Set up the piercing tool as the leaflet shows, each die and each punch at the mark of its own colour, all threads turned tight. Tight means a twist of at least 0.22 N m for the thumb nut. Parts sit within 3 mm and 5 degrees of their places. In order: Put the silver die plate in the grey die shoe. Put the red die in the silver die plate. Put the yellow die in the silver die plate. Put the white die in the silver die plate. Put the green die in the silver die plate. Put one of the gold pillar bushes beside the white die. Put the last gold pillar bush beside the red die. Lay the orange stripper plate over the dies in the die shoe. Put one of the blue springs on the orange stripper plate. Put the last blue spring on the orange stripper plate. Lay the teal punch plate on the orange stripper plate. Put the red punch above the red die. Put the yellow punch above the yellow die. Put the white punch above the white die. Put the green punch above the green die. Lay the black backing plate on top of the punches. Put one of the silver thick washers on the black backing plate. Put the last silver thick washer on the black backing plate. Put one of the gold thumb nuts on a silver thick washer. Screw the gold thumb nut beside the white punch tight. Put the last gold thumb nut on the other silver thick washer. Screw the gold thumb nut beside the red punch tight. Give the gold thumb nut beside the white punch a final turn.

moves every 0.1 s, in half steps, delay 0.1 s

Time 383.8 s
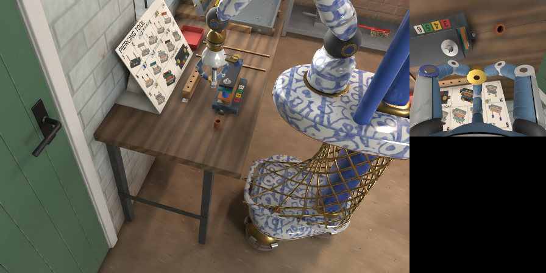C549 R524713500499600500415499447028t500476632i518510632m481510631e574587483

R543490530
R523512519
R509514507502500499500
hold
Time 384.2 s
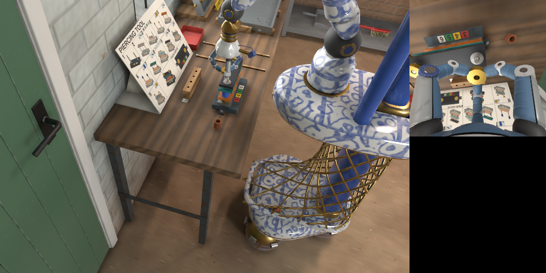C549 R534710506500600500415500447028t500476632i518510632m481510631e581583486

hold
Rt500506497i492496496
hold
hold
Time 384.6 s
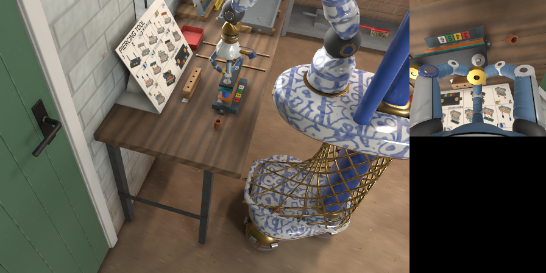C549 R535711506500600500415500447028t500476632i518510632m481510631e581584486

hold
R502500499
R503504497499500498500
R505508496
